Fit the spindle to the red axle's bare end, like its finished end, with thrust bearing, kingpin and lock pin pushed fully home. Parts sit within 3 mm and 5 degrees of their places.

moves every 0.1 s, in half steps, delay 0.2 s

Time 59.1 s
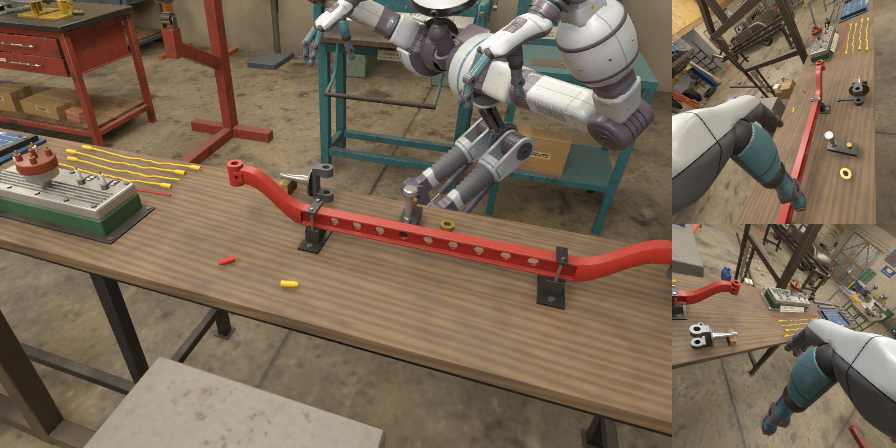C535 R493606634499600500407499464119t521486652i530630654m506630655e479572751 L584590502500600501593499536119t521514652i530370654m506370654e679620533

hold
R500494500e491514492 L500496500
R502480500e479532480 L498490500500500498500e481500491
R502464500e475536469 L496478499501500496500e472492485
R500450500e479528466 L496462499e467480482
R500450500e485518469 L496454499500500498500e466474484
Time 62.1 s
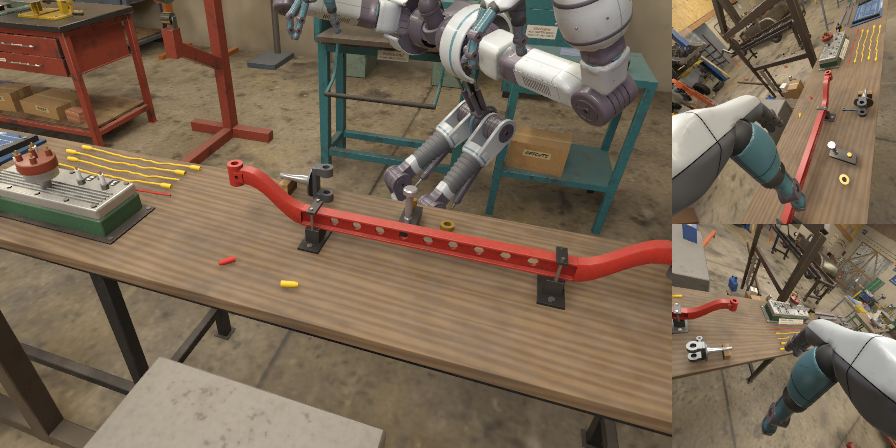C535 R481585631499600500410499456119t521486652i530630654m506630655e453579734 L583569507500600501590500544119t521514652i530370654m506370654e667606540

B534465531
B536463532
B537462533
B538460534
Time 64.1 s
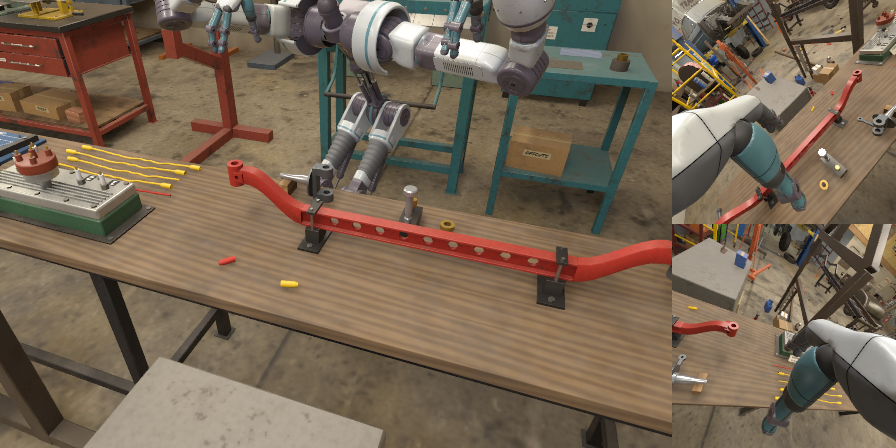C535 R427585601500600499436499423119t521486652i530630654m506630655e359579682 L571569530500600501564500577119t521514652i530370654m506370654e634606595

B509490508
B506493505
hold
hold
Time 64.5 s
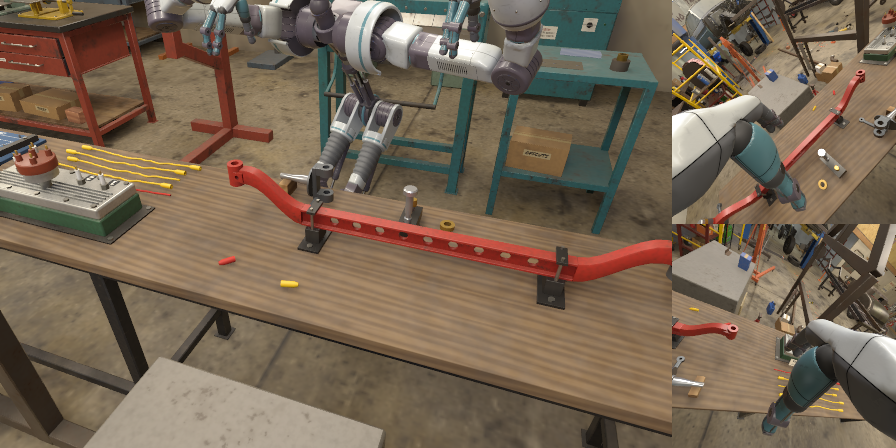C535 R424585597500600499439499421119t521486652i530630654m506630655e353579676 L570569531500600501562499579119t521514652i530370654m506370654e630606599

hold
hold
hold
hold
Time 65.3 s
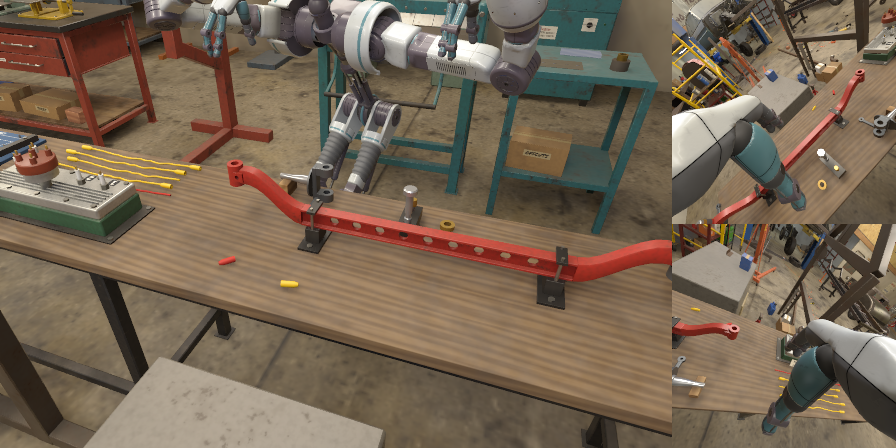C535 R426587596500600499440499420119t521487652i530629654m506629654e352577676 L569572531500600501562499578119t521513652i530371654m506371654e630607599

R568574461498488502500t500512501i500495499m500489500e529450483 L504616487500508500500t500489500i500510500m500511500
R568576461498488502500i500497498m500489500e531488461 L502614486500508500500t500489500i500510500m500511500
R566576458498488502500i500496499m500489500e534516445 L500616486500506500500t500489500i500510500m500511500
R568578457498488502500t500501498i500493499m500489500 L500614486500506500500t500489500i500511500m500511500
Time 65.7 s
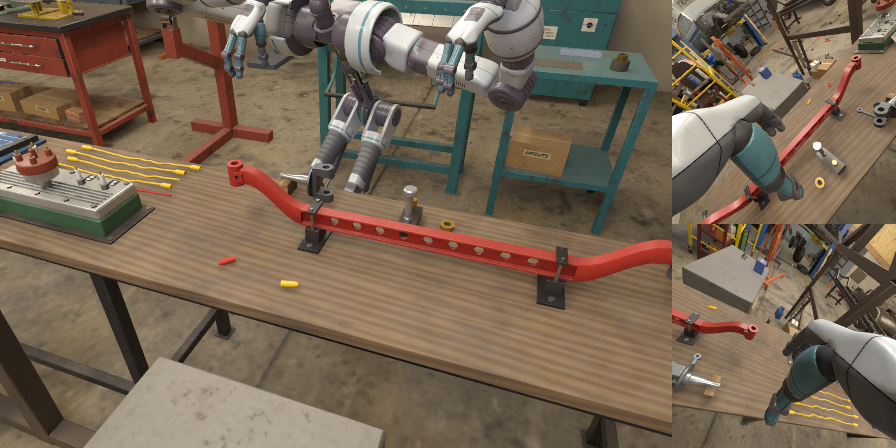C535 R438601589497600499446498416096t521500655i530616655m506617654e357565675 L570594529500600501565499576096t522500653i530384655m506383654e632622605

R568576459498488502500t500504499i500490500m500489500 L502614486500508500500t500489500i500511500m500512500
R569576461498486502500t500508500i500489500m500488500 L502614488500508502500t500489500i500510500m500512500
R568576461498486502500t500510500i500489500m500495500 L502614488500506502500t500497500i500501500m500501500
R568576459498488502500t500511500i500490500m500495500e542536444 L502614488498506500500t501486499i500509499m500504499
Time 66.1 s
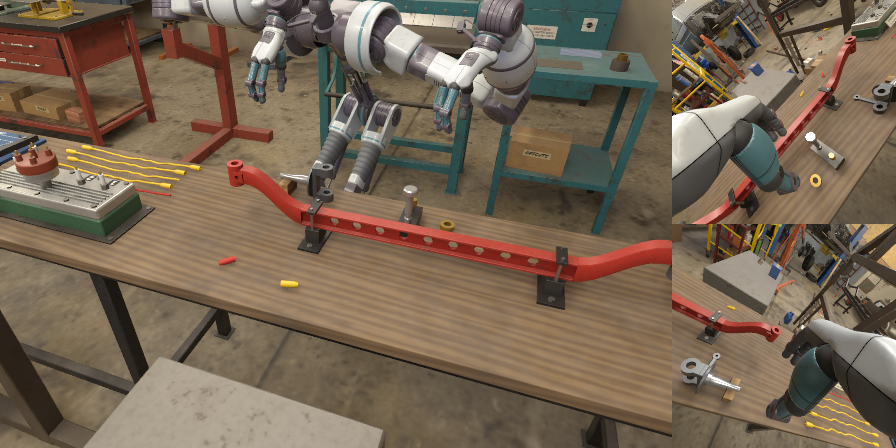C535 R452616580496600498454496411081t521505653i530608655m506603654e364570663 L571618526500600501569499572070t522487653i530397655m506397654e633637612

R568576459496488501500t500510500i500495500e546532447 L502614486498508500500t500501500i500502500m500502500
R568576459496488501500t500501500e547532449 L502614488500508500500t500498500i500503500m500504500
R568576461498488502500t501511499i500491499m500494499 L502614488500506500500t500493499i500506499m500504500e500542538
R568576461498488502500t500500499i500499500m500499500e549560449 L502614488500506500500t499500500i501500500m500501500e500522524
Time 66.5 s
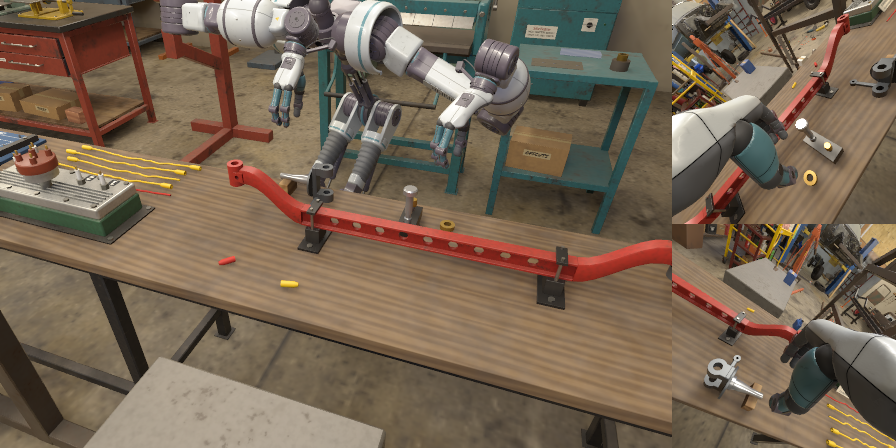C535 R466632572494600496462494408060t521517654i530597655m506597655e373577651 L571641523500600500573500569056t522479653i530404655m506402654e633649620

R568572461495486503500t500501500i500499500e549566451 L502612486498506500500i500499500e494538535
R563574462496488501500t500498500i500504500e545558459 L502612488498506502500
R552558466498490502500i500502500 L500592490498506502500
R539544476498492502500t500501500 L501568492t500501500
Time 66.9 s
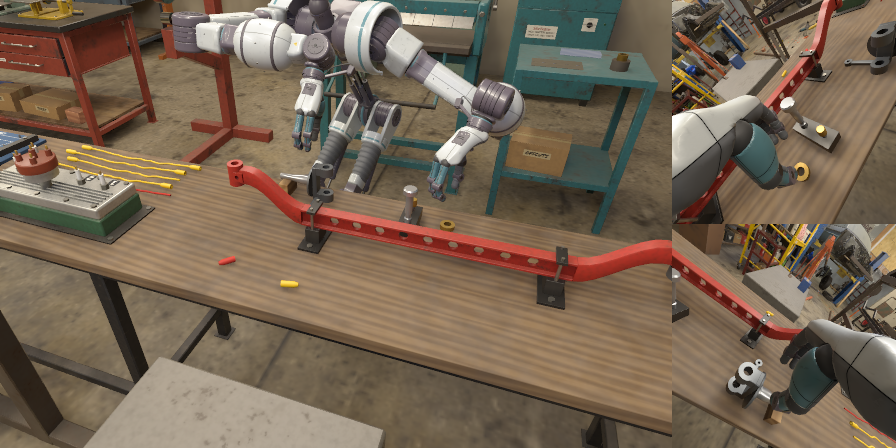C535 R479647563492600494471492405056t521519653i530595655m506595654e384588640 L571665521501600501576499565055t521479653i530404655m506404654e633657627

R520522487 L501534496498502500500
hold
hold
hold
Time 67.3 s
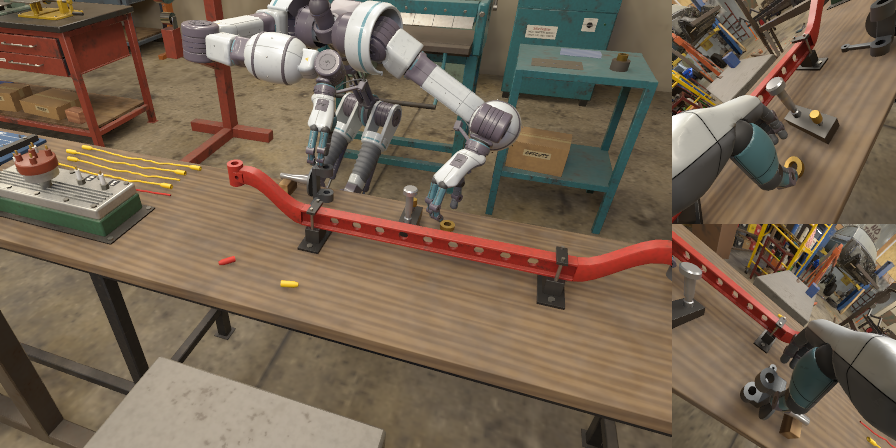C535 R486655559492599493475491404056t522519653i530596654m506596654e391593635 L572677519500600500577500564057t521481653i530404655m506404654e631662631

R502524500500500498500e494538501 L509516497
R504550501498498498500e494574501 L515534496
R500578498e498606502 L513548496
R495584495t500502500i500498500m500498500e497612508 L507548497t500498500i500502500m500501500
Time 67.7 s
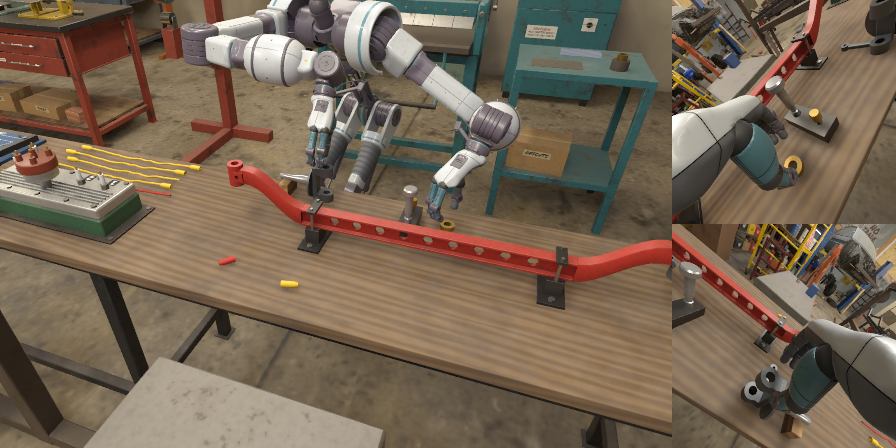C535 R486658559493599493475491403056t522519653i530596654m506596654e391596635 L572679519500600500577500564057t521481653i530404655m506404654e631663631

R495578495t500505500i500495500m500495500e500606510 L502544500t500495500i500505500m500505500
R496560497e500586512 L500538500
R498548498500500500500t500505500i500495500m500495500e503560509 L500522500t500495500i500505500m500505500
R496540497t500504500i500495500m500495500e501536506 Li500505500m500505500
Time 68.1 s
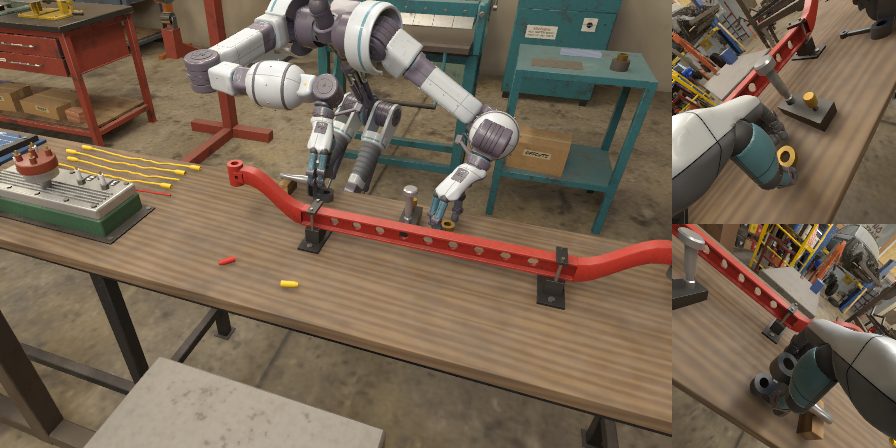C535 R486673558493599492476491403051t522522653i530593655m506593654e390617636 L574688519500600500577500564052t521478653i530406655m506406654e630666634

R499526496t500504500i500495500m500495500e502514502 Lt500496500
Rt500504500i500495500m500495500 Lt500495500i500505500m500504500
Rt500504500i500495500m500495500 Li500506500m500504500
Rt499504500i500495500m500495500 L502514500t500494500i500506500m500504500
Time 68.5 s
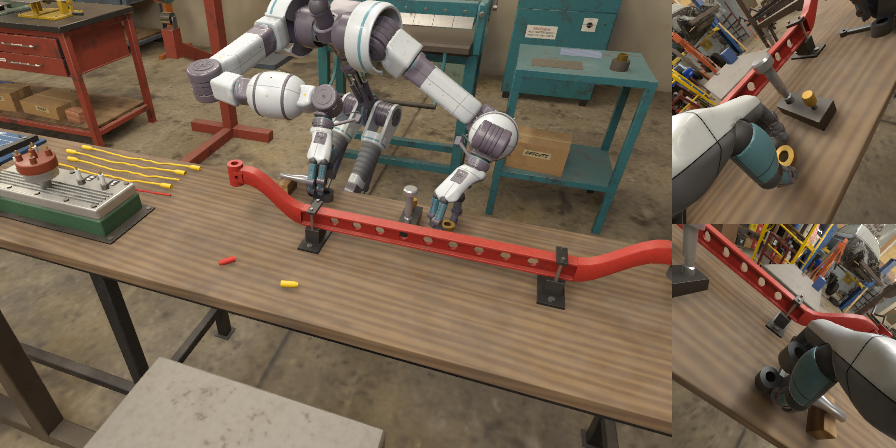C535 R485680558493599492476491403040t522527653i530587654m506587654e390626638 L573688519500600500577500564047t521478653i530409655m506412654e630666635

Rt499499500i500495500m500495500 Lt500494500m500504501
Ri500495500m500495500 Lt501494500i500507500m500504501
Ri500495500m500495500 Lt501493500i500507500m500505500
Ri500495500m500499500 Li500507499m500506499
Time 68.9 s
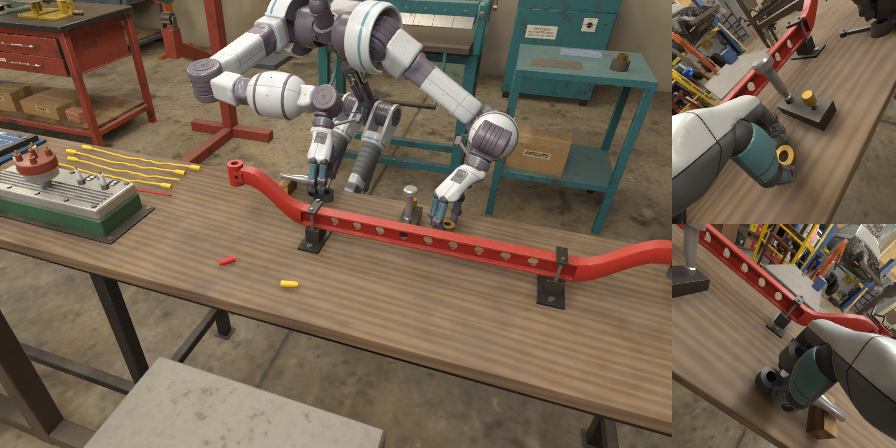C535 R485679558493599492476491403032t522528653i530581655m506581655e390626638 L574688519500600500577500564041t521476654i530412655m506417655e630666635

R500502498i500495500 Lt500498499i500509499m500501499
Ri500495500 Li500508499
Ri500495500 Lt500497499i501500500m500501499
Ri500495500 Lt501483497i500507498m500506498
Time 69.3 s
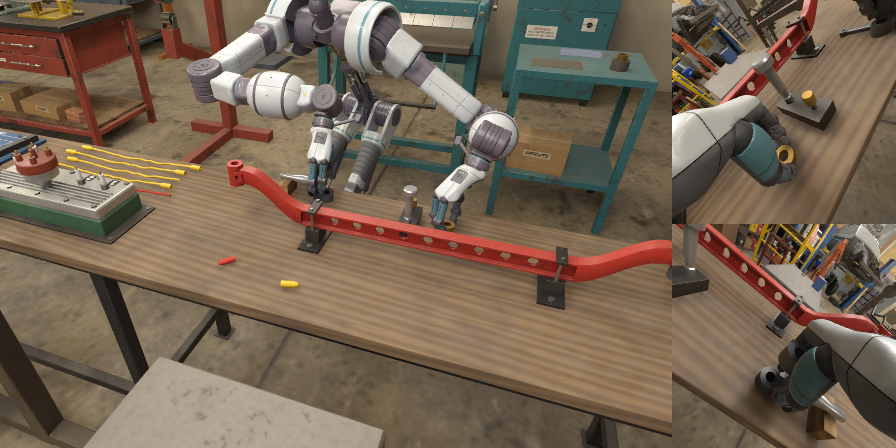C535 R485679558493599492476491403030t521527653i529575655m506580655e390626638 L574688519500600500577500564035t521474653i530420655m506419655e630666634

Ri500495500 Lt503469493i500514495m500510497
Rt500510499i500496499m500497499 Lt504460488i499522492m500513495
Rt502523495i500489495m500493497
Rt503535489i500481491m500489495 Lm501513495
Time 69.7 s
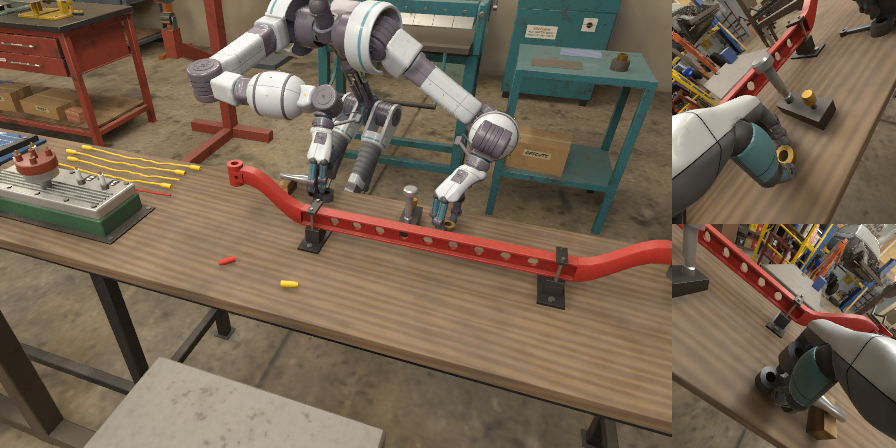C535 R485680558493599492476491403028t521527653i530570655m506580655e390626638 L574688519500600500577500564032t521473653i530421654m506420654e630666635

Rt502533488i499482491m500488495
Rt501522492i499486494m500487496
Rt502519493
Rt503520493i501484494m501488496
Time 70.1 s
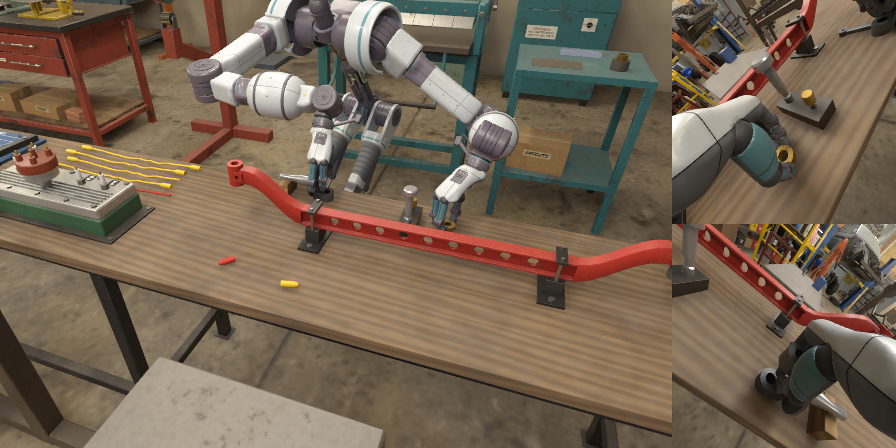C535 R485680558493599493476491403000t523548649i529562651m506576653e390626637 L574688519501600500577499564031t521472653i529422654m505420654e630666634

Rt503522491i501482492m501487495
Rt503523490i500481492m501486495
Rt503524490
hold
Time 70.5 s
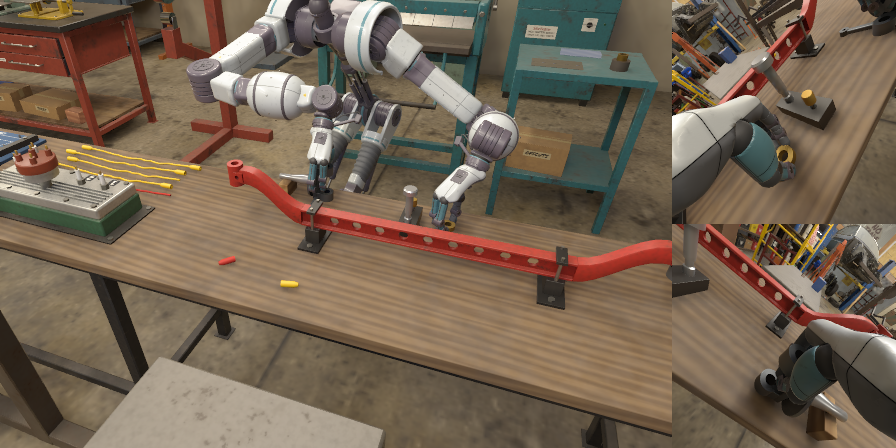C535 R485680558493599492476490403000t522548650i529561652m506574654e390626638 L574688519501600500577499564031t521472653i529422654m506420654e630666634

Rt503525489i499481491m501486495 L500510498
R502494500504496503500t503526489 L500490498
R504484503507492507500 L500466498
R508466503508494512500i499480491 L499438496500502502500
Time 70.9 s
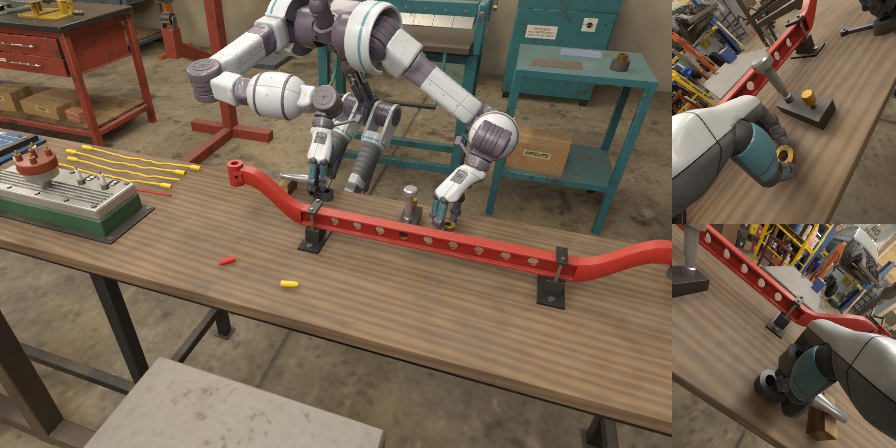C535 R485680558493599491476489403000t522548650i529560653m505572654e390626638 L574688519501600500577499564031t521472653i529422654m505420654e630666634

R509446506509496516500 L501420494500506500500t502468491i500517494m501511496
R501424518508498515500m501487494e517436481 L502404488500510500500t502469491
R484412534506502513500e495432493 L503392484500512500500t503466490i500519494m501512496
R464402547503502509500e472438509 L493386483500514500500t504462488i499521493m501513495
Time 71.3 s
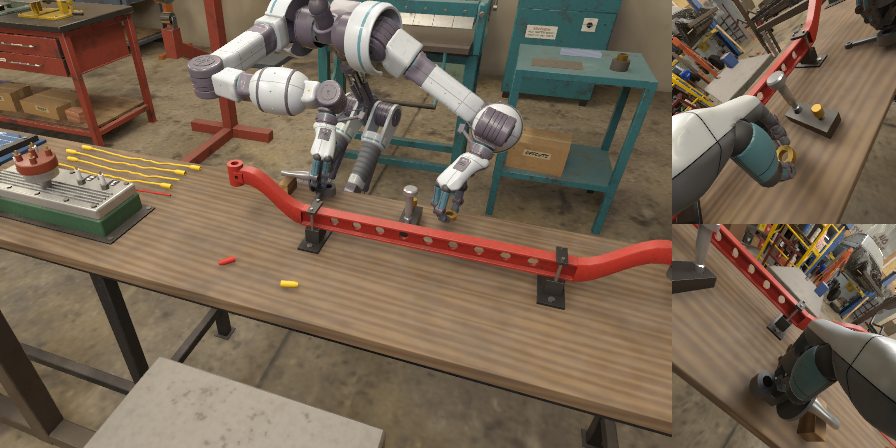C535 R486675559484599495481492402000t524548650i531561654m506567653e392621635 L574676518500600500579500561031t521472653i530422654m506420654e631662631

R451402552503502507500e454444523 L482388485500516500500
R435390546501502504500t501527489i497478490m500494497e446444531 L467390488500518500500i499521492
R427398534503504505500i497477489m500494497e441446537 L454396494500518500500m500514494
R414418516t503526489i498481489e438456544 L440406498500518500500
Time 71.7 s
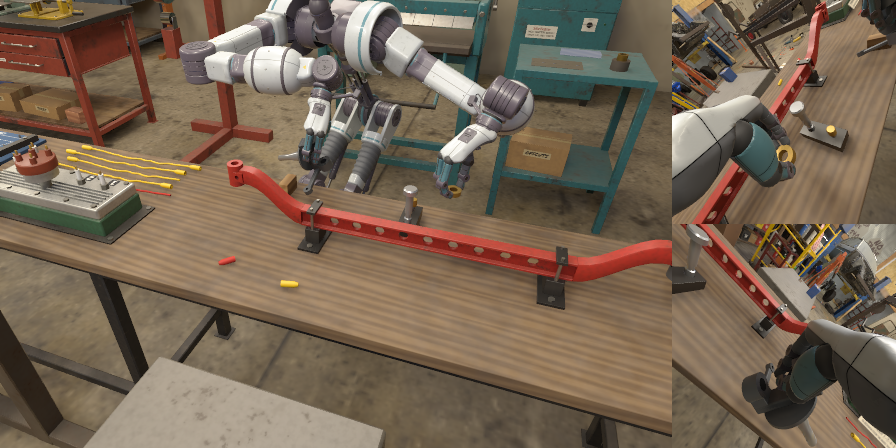C535 R478658568480598495481491402000t522550650i531560654m506564652e387610637 L572654514500600500585500553031t521471653i529421654m506419655e632650619

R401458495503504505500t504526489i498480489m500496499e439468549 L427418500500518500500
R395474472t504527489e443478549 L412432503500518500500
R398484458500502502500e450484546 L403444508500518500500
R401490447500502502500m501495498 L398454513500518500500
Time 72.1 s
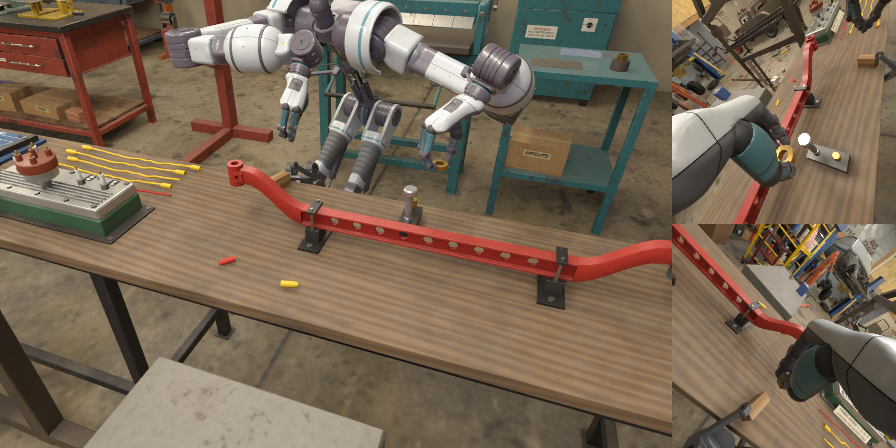C535 R460643570477597496479491403000t521551650i529562654m506559651e375601646 L559635514500600500591500541030t521471653i530421654m505420655e631635608

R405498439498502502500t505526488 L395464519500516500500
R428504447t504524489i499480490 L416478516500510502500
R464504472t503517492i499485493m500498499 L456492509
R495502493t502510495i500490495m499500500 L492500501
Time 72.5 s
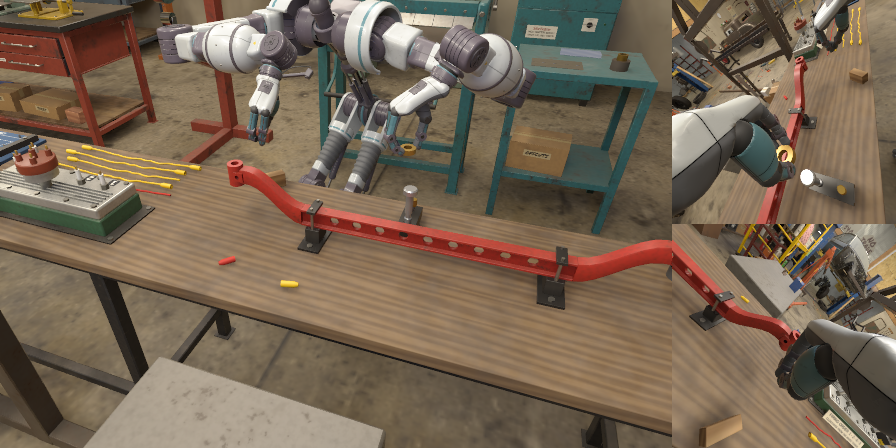C535 R440641559476597496478490403000t521552650i530562654m506559651e366600654 L538626517501600500595499530030t521471653i530421654m505420655e629619600

Rt501503498i501494497m499502501
Rt500496500i501499499m499504502
Rt499493501i500502501m500505502
Ri500502501m500504502
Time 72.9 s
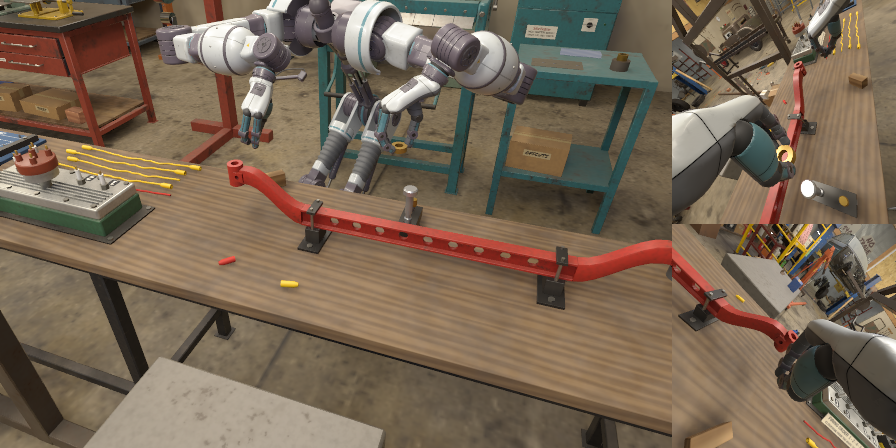C535 R439642557476597495478490403000t521551650i531563654m506560652e365601655 L536626517500600500595500530030t521471653i530421654m505420655e629616599

Rt500499500i500499500m500501500
Rt500495502i500502501m500501501
Rt500497502i500501501m500500501
Rt500498502
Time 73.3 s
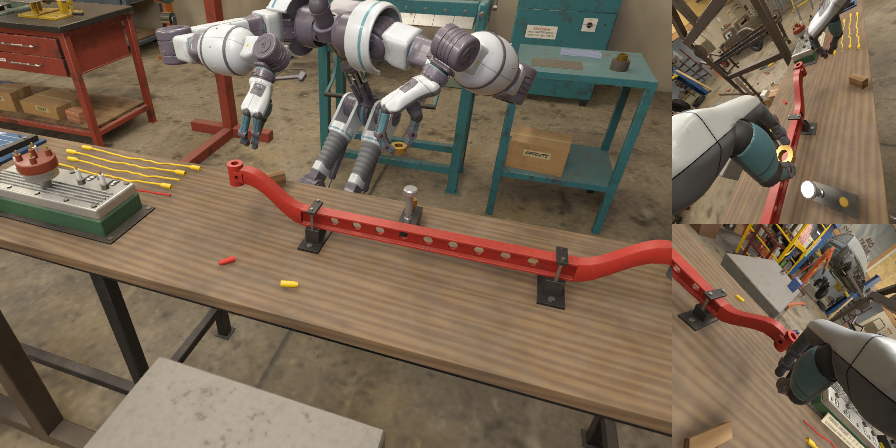C535 R438642557476597495478490403000t520545651i531564654m505564654e365601655 L535626517500600500595500530030t521471653i530421654m505420655e629616599

R501504504500496498500t500499501i499509500m500509500
R504516513501488496500t501496500i499513500m500512500
R506530523501480492500t501493500i499514499m500515500
R508544534504470490500t501490500i500512499m500513500
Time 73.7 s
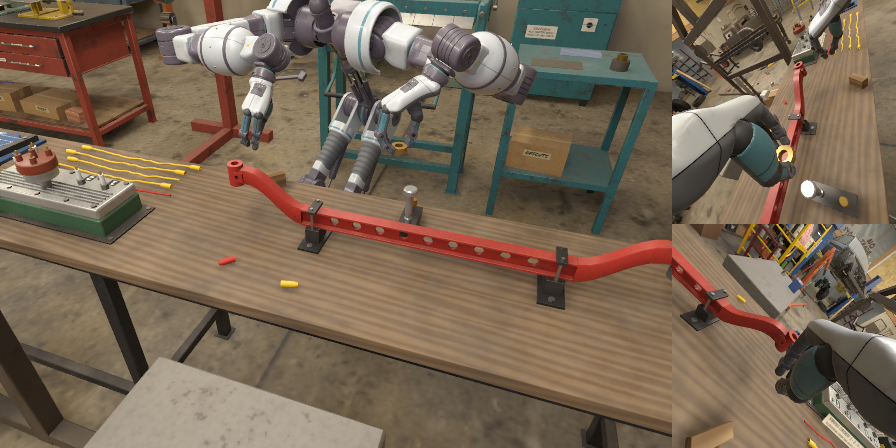C535 R439642557477597495479490403006t520542653i530569655m505569654e365601656 L535626517500600500595500530030t521471653i530421654m505420655e629616599

R511552540504464487500t500489500i500511499m500512500
R513556541506462487500t500489500i500511500m500511500e458544556
R513556541506462487500t500489500i500511500m500511500e462540554
R513556541508460487500t500491500i500508500m500508500e469538550
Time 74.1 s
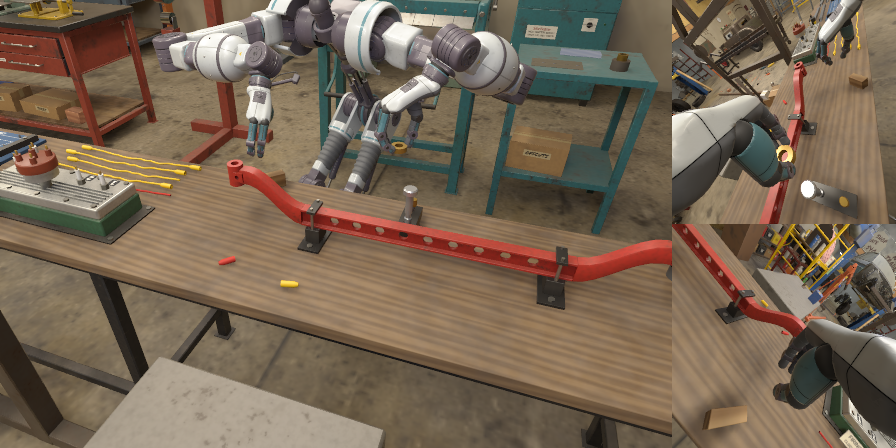C535 R441652564485599493500493400034t521531653i530585654m505585654e358609663 L535626517500600500595500530030t521471653i530421654m505420655e629616599

R513558541508460487500e471544550
R513556541508460487500e476536545
R514552537508464487500
R511540530508472491500
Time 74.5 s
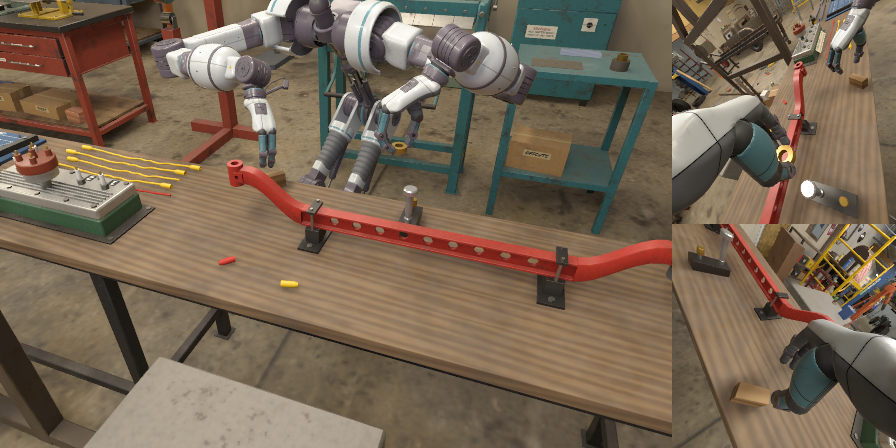C535 R444663572494600495527497404053t521521653i530595654m505595655e352617673 L535626517500600500595500530030t521471653i530421654m505420655e629616599

R507528519507482493500
R503514509505492497500
hold
hold
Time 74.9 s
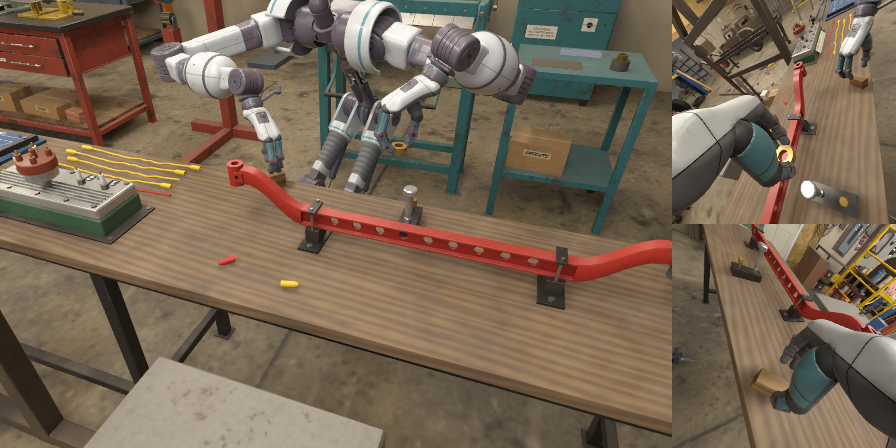C535 R446670578500600500544500410054t521521653i530595654m505595655e350622679 L535626517500600500595500530030t521471653i530421654m505420655e629616599

R500500500500500500500
R500506500
R502524500 Lt503463488m502514495
R504542499500502500500
R504554499
